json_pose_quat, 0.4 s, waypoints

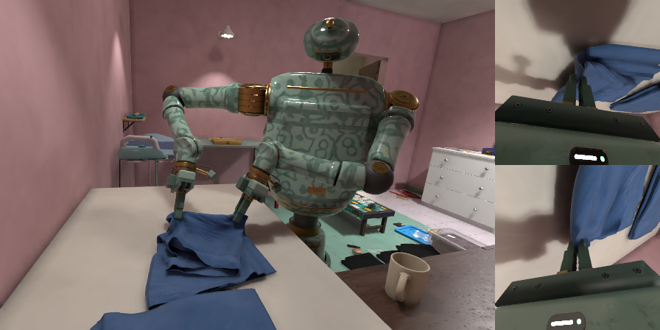R 314 -411 907, 54 5 -84, 72 49 49, 6. L 287 -243 908, 27 -39 -88, 90 43 9, 7. Base. Camera 976 -158 1227, -97 -9 -22, -11 99 7
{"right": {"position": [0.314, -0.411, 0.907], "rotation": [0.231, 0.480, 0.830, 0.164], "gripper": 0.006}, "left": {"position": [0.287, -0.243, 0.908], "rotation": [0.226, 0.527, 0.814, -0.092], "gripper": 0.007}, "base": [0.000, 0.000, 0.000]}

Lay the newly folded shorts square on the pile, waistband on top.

{"right": {"position": [0.282, -0.418, 0.871], "rotation": [0.230, 0.471, 0.835, 0.167], "gripper": 0.007}, "left": {"position": [0.259, -0.248, 0.873], "rotation": [0.214, 0.523, 0.818, -0.106], "gripper": 0.005}, "base": [0.000, 0.000, 0.001]}
